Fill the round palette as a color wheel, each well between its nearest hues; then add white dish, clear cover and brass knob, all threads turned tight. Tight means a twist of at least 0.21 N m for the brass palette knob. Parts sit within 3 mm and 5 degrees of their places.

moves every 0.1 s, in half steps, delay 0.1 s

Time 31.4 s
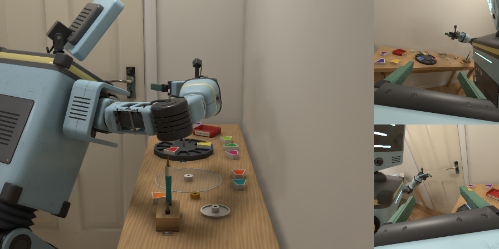C516 R481592685441507581581507559110e488592569 L379614767589507454454496411110e279650751

hold
R500494500 L500494500
R498482499e498478499 L500480500e504488500
R499464497e499458497 L500464500e507474498
R499452497501500498500e499450497 L500452500503500499500e506462500
R500446500e500452500 L500446500e505458504
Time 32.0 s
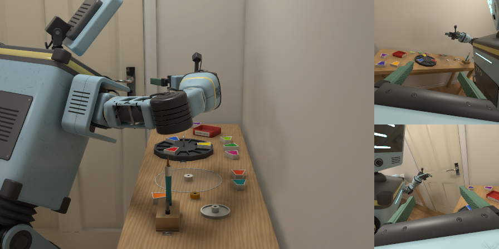C516 R481586685441507581581507559110e487588568 L379608767589507454455497411110e279647751

R500448500e502456501 L498450499e503458503
R500458500e501460498 L500458500e503462499
R500460500e503460499 L500460500e503462497
R502462501e503458499 L500462500e504462495
R501472503e503456499 L502474501497500501500e502466490
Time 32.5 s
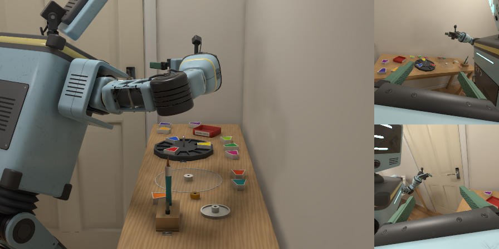C516 R480572685441507580581506559110e488576568 L379595767589507454454498411110e281636752

R501490503499500502500e504470501 Le502480490
R501502503
L500502500
hold
hold
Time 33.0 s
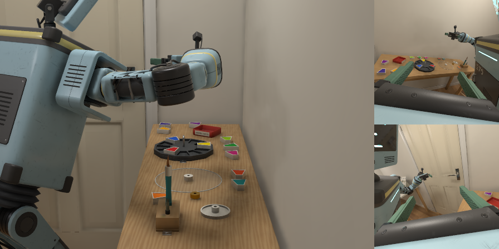C516 R481571685441507580581507559110e488570568 L379593767589506454454496411110e281631750

hold
B501500495
B504499485
B508498473
B511497462
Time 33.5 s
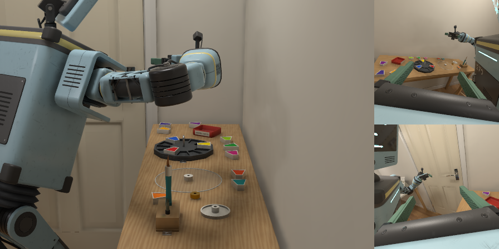C516 R482570683443507582582507556110e487570567 L383593768587506452452496412110e283631752

B514496451
B517496442
B518495435
B519494430
B521494427
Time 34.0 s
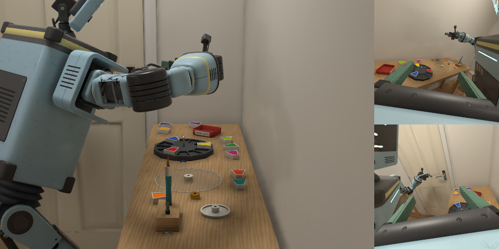C516 R494570664462507592593507537110e475570550 L415593768575506434434496425110e311631772

B521494425
B521494425
B520494427
B519495432
B517495439
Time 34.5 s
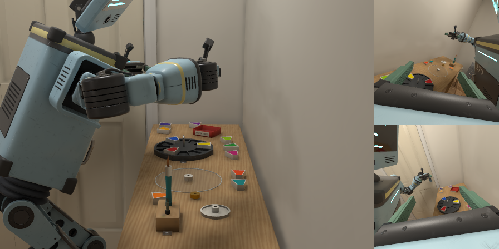C516 R502571635490507599599507510110e452570532 L456593757553506416416496446110e358631791

B515496447
B513497456
B510498466
B506498478
B502499490
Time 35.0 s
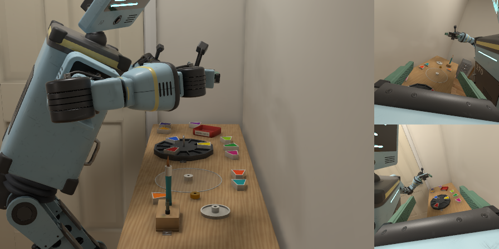C516 R503571617507507600599507492110e434570524 L479593745538506408408496462110e391631796

hold
hold
hold
hold
hold
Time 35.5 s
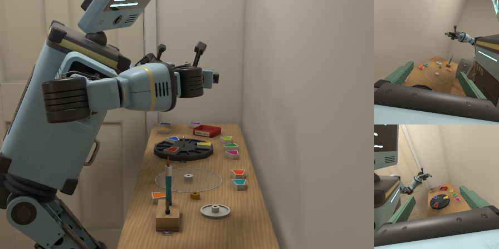C516 R503570616508507599599507492110e432570523 L480593745537506407407496463110e394631796

hold
hold
R502492529502486512460
R503488559501472526460
R497510578491464533468
R486534589484460537500
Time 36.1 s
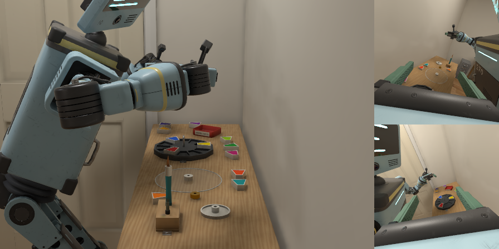C516 R503569622497507600599516502086e443574523 L480593744537506407407496463110e394631796

R475552596476460538500e637588556
R466578598459460540500e633568576
R458602595440462537500e629546594
R462620580427472527500e607522589
R475626559421486516500
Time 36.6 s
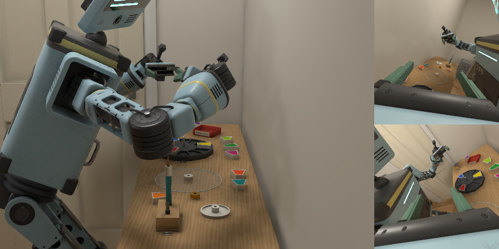C516 R496587648455528585580556524068e480594541 L480593744537507407407496463110e394631796

R492626538418502506500
R510624523420514496500
R533618515424528485500
R551610507428540476500
R568598501435552468500
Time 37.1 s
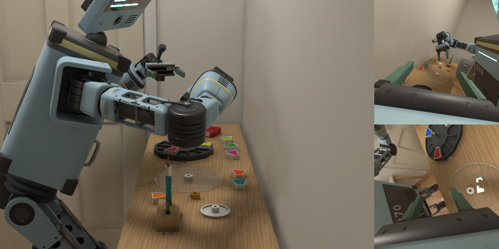C516 R496622659455576547575561474068e498592561 L480593744537506407407496463110e394631796

R584584499446560462500e527470551
R596568497457568455500
R600552496470572452500
R602536497482574448500
R600522496494572444500
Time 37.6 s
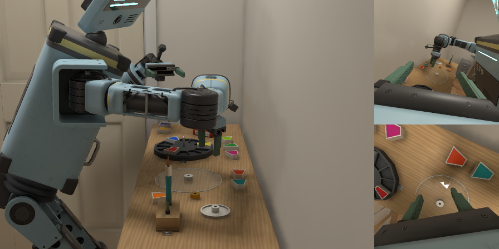C516 R519644658505599515552510415068e505586575 L480593745537506407407496463110e394631796

R587514498503564449500
R567510498508552458500
R548508497509536467500
R529508496508522480500e502510512
R513506499504512489500
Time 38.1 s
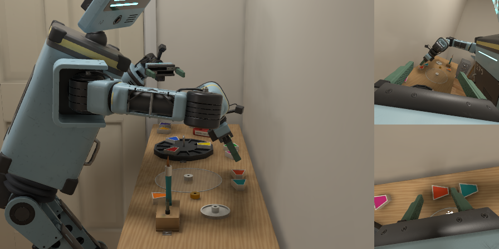C516 R540648657549587499501498400068e508589582 L480593745537506407407496463110e394631796

R504502500
R500500500
hold
hold
R500504496
R499510491499502502500
